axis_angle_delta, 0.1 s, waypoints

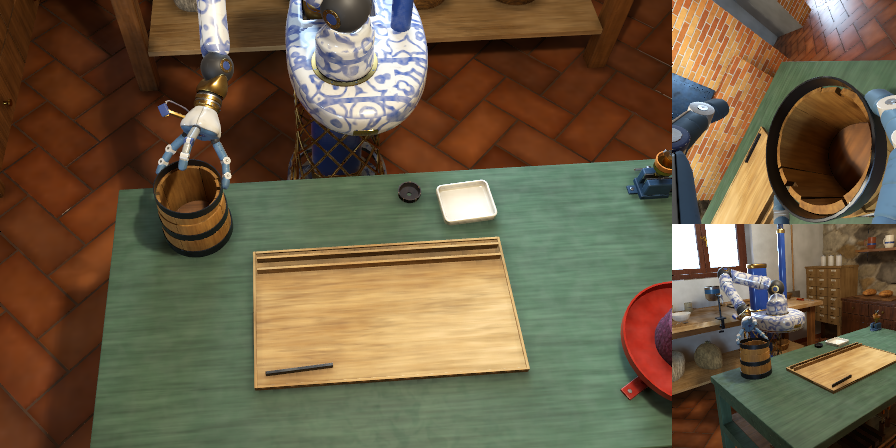R 356 -363 200, 90 -28 -35, -36 2 -93, 141, tips 0 -66 146, 75 43 141, -73 38 143. Base. Camera 1311 -118 1442, -54 4 -84, 8 100 0

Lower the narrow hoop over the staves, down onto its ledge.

position: -0.1 -0.1 0.0; rotation: -0.22 -0.97 -0.10 3.3; gripper: 12.6; thumb: 0.0 0.1 0.0; index: -6.5 -1.4 0.0; middle: 6.7 -0.3 -0.4
base: 0.0 0.1 0.0
